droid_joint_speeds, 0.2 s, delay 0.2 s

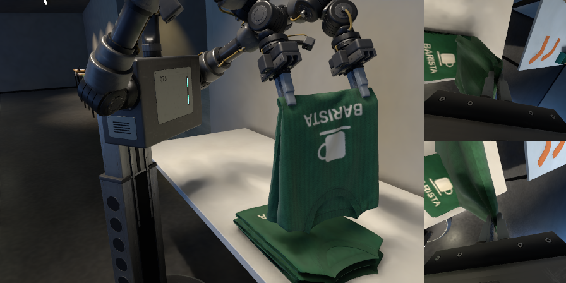R joints 145 4 -133 98 -67 26 -60, 572 -190 433, 35 -32 -88, 65 -59 48, 9. L joints 120 -9 -114 40 -62 35 20, 713 -35 433, 36 -32 -88, 65 -59 48, 8. Torso joints 763. Base. Camera 765 -910 555, -46 84 -28, 88 47 -4

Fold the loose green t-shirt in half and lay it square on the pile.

[-0.11, 0.00, -0.16, -0.09, 0.06, -0.39, -0.12, 0.96, -0.17, -0.11, 0.01, -0.29, 0.29, -0.14, 0.04, 0.96, -0.001, 0.000, 0.000, 0.00]
